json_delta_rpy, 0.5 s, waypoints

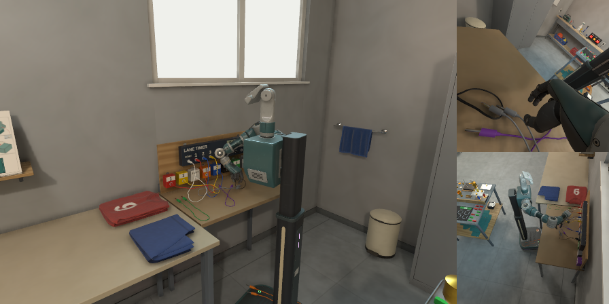R 415 -252 883, 1 -13 -99, -98 -19 1, 27, tips 15 26 124, 23 68 125, 6 67 125, -10 40 66, -22 39 60. Base. Camera -601 1145 1556, 59 -76 -26, -79 -61 0

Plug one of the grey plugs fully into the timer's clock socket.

{"arm": {"position": {"x": 7.2, "y": -30.3, "z": -35.0}, "rotation": {"roll": 12.3, "pitch": 1.9, "yaw": -2.2}, "grip": 0.22, "thumb": {"thumb_x": 0.0, "thumb_y": 4.0, "thumb_z": -1.0}, "index": {"index_x": 0.0, "index_y": -1.8, "index_z": 0.0}, "middle": {"middle_x": 0.0, "middle_y": -2.9, "middle_z": -0.5}, "ring": {"ring_x": -0.1, "ring_y": 0.1, "ring_z": -1.7}, "little": {"little_x": 0.2, "little_y": 0.0, "little_z": 0.0}}, "base": {"forward": 0.1, "left": 0.0, "turn_left": 0.0}}
